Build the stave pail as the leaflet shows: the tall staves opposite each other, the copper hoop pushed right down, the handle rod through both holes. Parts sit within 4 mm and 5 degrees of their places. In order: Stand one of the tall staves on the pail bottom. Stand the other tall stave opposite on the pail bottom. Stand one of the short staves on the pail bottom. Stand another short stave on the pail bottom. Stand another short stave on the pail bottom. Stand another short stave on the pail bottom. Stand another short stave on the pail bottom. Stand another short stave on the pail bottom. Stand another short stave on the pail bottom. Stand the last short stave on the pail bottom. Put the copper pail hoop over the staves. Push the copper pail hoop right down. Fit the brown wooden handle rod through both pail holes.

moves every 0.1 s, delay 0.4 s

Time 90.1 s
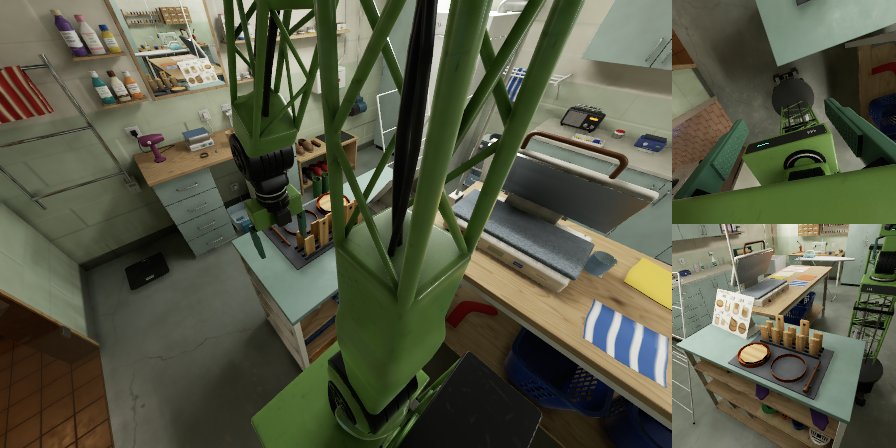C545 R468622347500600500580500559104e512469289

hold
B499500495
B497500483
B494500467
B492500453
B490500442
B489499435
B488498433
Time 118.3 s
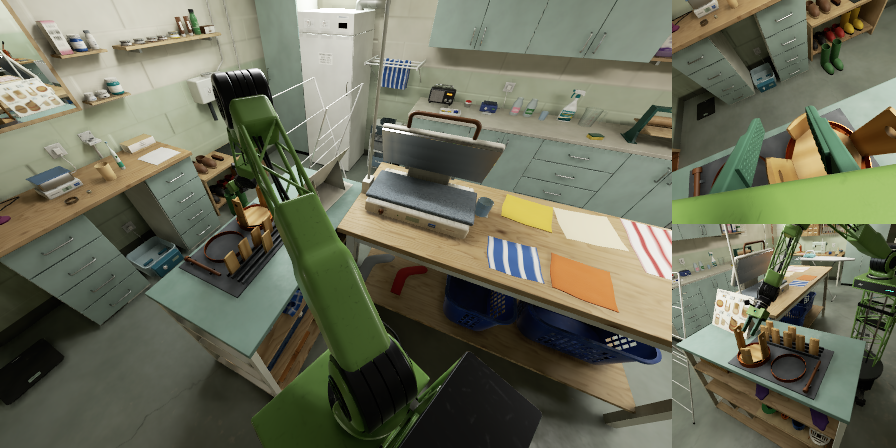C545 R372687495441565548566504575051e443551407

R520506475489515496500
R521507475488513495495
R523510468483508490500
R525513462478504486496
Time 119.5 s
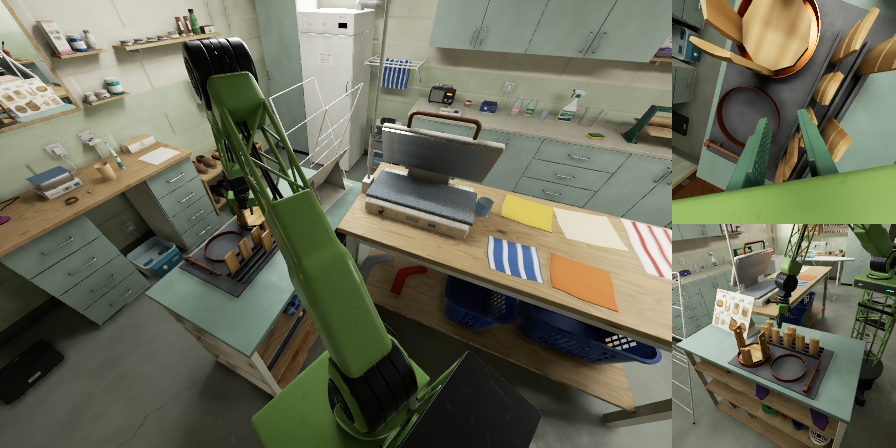C545 R399700458489598518599510508034e440539396

R506508491494517497497
R502502497498505499500
hold
hold
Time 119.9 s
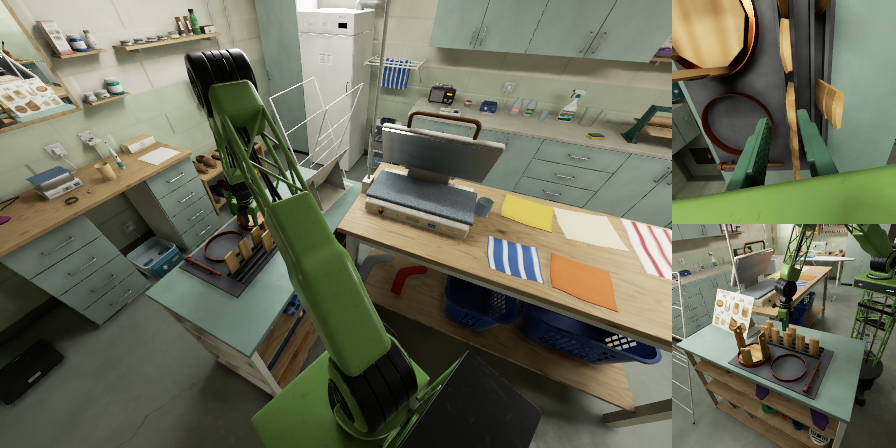C545 R405708449499600502591502460034e438545399

hold
hold
R500509500
R500518501
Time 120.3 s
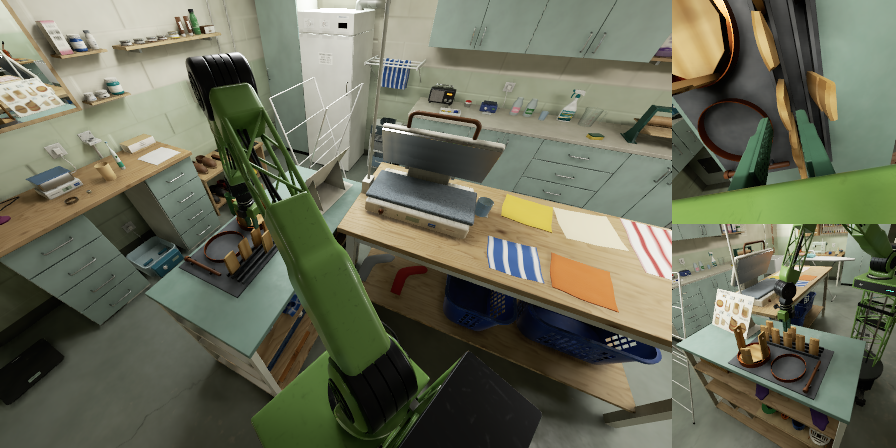C545 R405708448500600500590500455031e438545399

R500521501
R500518500
R500512500
R500507500500500500477
R500503500
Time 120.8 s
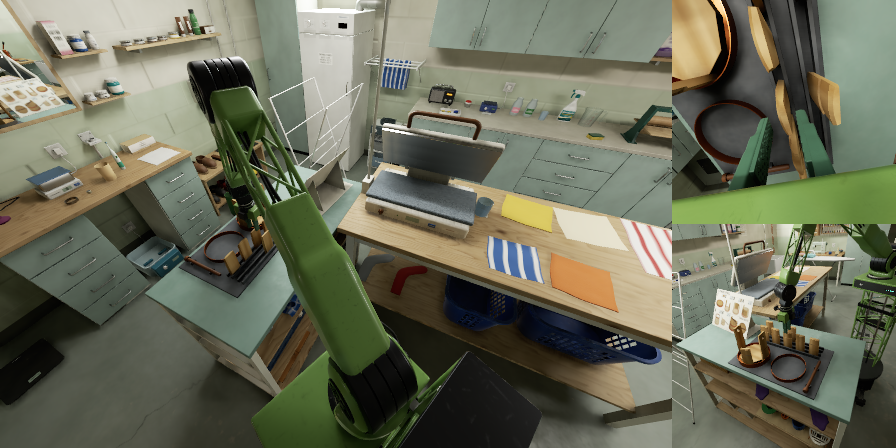C545 R405713449500600500590500456031e437550402

hold
R500500500
R500497500
R500483500
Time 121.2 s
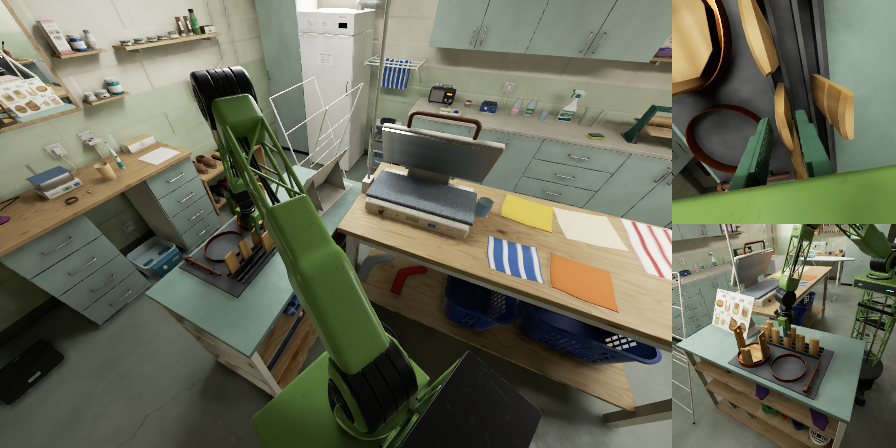C545 R405718449500600500590500456022e436553403

R498468502500498500500
R489456511500490500500
R478452522500481500500
R469454528500476500500
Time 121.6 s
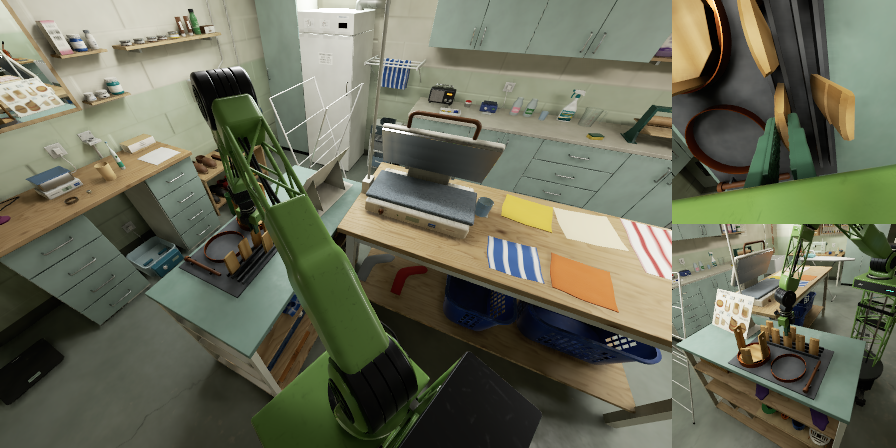C545 R406717449500600500590500456012e437550402

R463457529500474500500
R455465530500473500500
R449473530500473500500
R445483529500474500500
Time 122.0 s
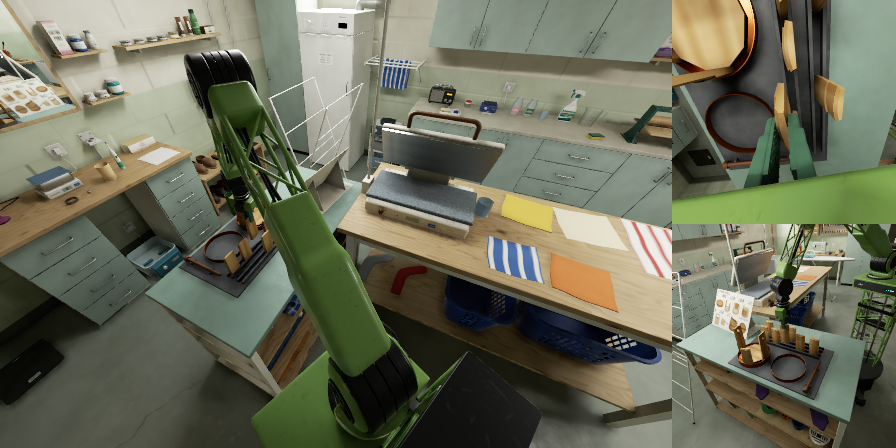C545 R399697455500600500597500475012e438542397

R445490529501475500500
R457498535501477501500
R476503542500481501500
R501504541500490501500
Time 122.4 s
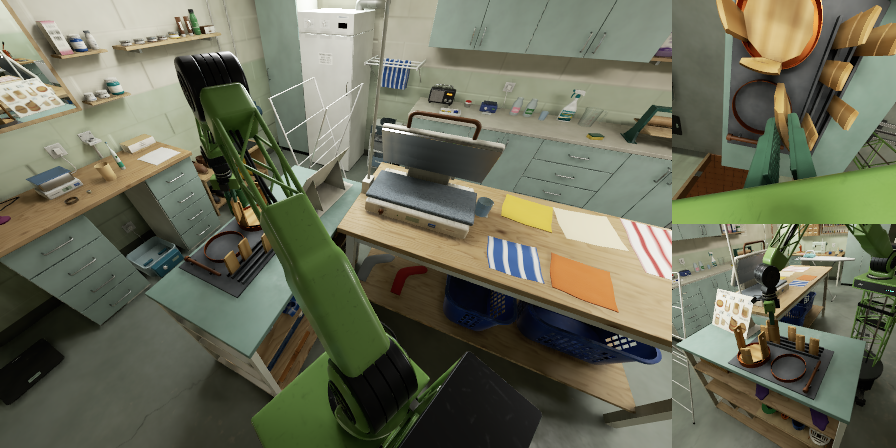C545 R378682469500600499599500516012e430549397

R517504531
R515501515
R506501505501500500500
hold
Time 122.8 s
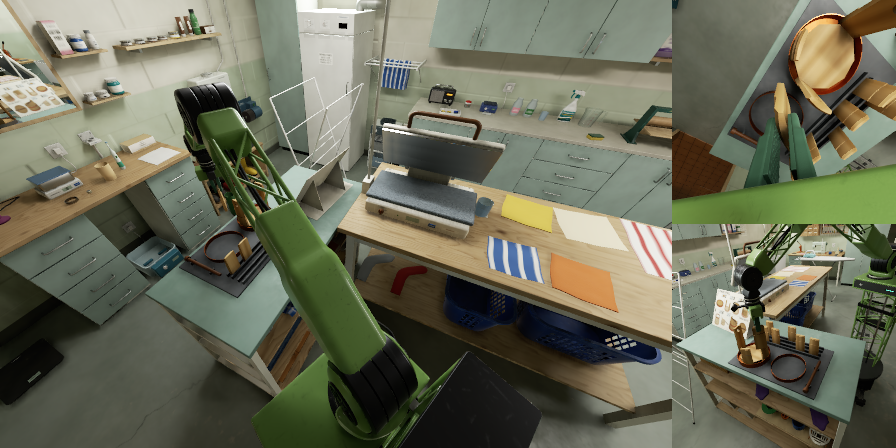C545 R363681485500600499589500546012e426565404

hold
R502505498
R503512497
R502522498
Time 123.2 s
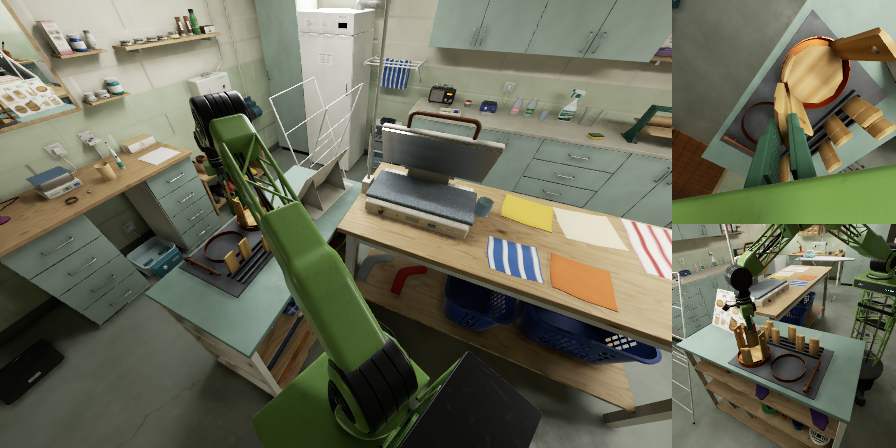C545 R368682491500600500589500546012e428566407

R501531499
R501539500
R501541500
R501539500
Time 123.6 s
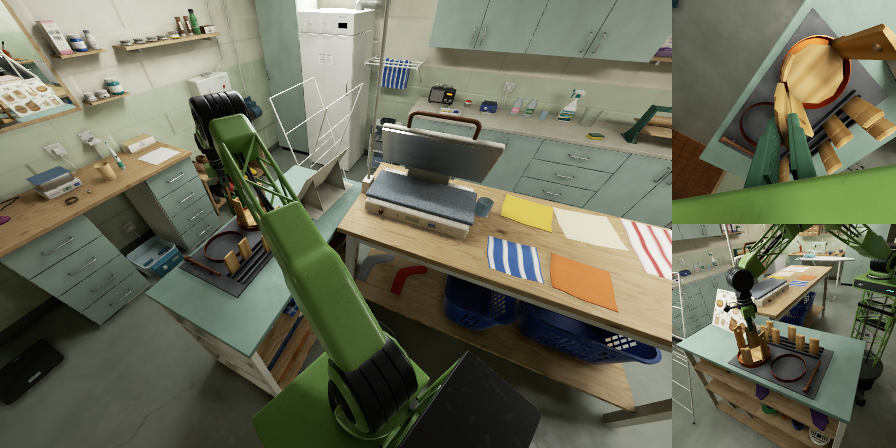C545 R369685490500600500589500546012e427568408

R500534500
R500526500
R500519500
R501517500
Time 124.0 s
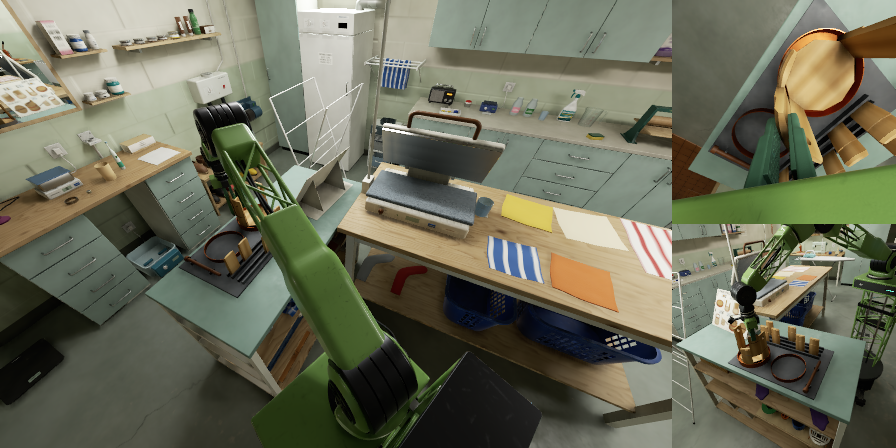C545 R369703490500600500589500546012e425578411

R500516500
R500509500
R500502500
hold
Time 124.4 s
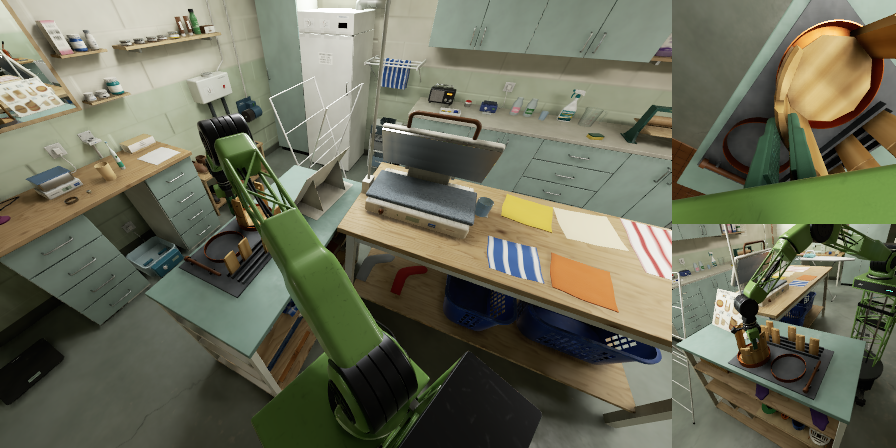C545 R369714490500600500589500546012e424584413

hold
R500501500500500500514
hold
hold
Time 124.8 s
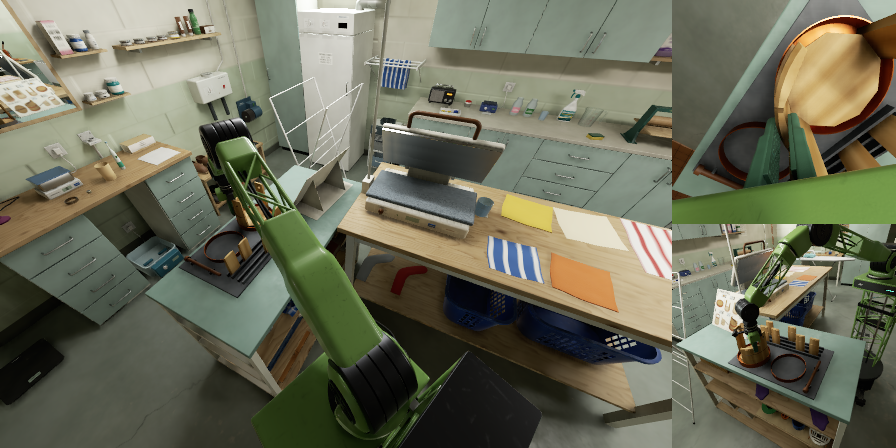C545 R369717490500600500589500546012e423586414

hold
R500497500
R500484500
R501469499500501500500
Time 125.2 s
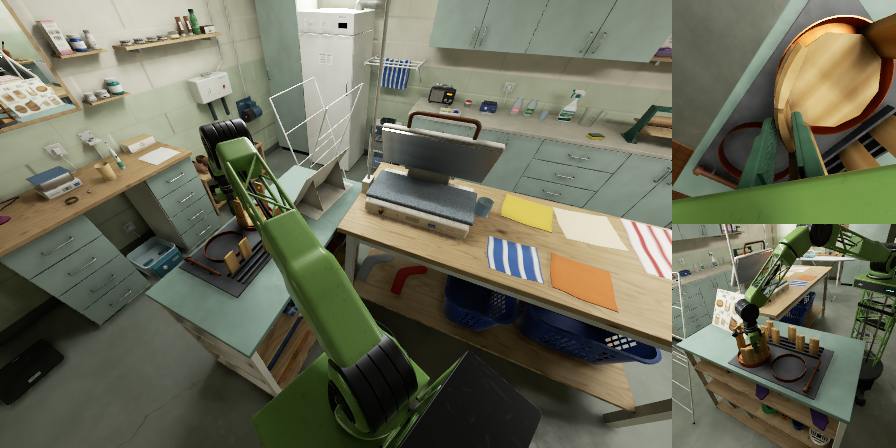C545 R370717490500600500589500546026e424586414

R503455498500509500500
R508450496500518500503
R522455489499523500500
R535465483499525500500
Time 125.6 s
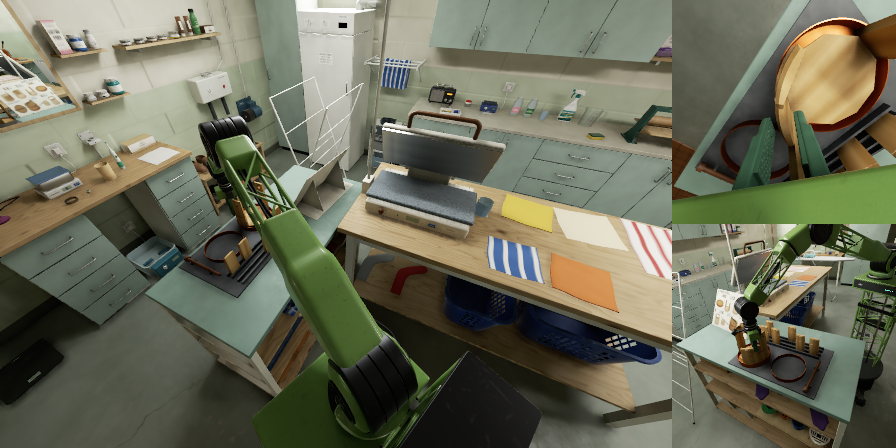C545 R370710490500600500589500546026e425581412

R545480479500524500500
R550495476500522499500
R551507475499521499500
R549517477499521500500
